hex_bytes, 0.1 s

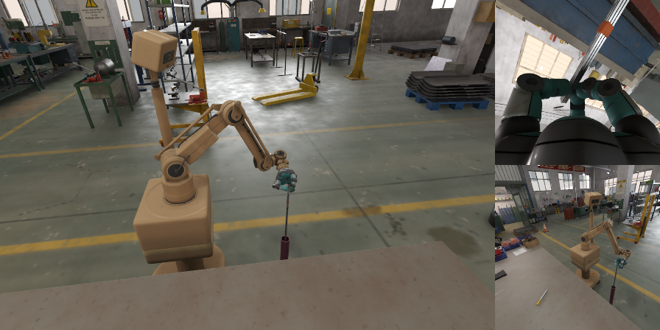R 185 774 1024, 15 27 -95, 99 1 16, 5, tips 0 -21 108, 8 5 108, -8 4 109. Camera 1668, -2 52 85, 100 3 0

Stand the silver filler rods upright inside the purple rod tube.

91480384F800800800FFF800800800800800800800800800
